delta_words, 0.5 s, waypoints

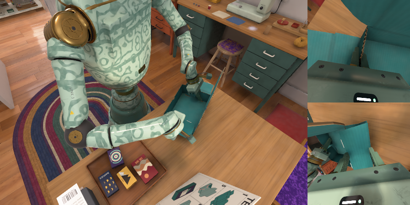R 109 657 374, 27 84 47, -41 54 -74, 60. L 264 727 594, 43 86 -26, -51 0 -86, 3. Base. Camera 746, 0 79 61, 100 0 0

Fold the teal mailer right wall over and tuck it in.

R down 1 away 1 tipaway 1 open 3 L down 2 tipaway 0 close 3 B500500500
